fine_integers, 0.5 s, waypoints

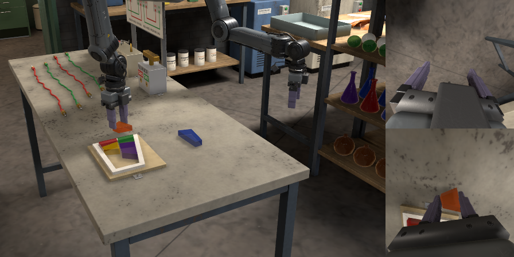R -19 -427 40, -1 0 -100, 29 96 0, 42. L 506 60 11, 0 0 -100, 0 -100 0, 94. Base. Camera 727 -1632 674, -33 84 -43, 93 36 -1
-1943,-42727,4004,-4602,-31026,40,4242,50570,5961,1062,-31413,-1,2,9400,0,0,0

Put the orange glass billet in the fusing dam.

1349,-46856,9100,3468,-31189,145,3242,50572,5939,1037,-31415,0,0,9400,-13,3,-1
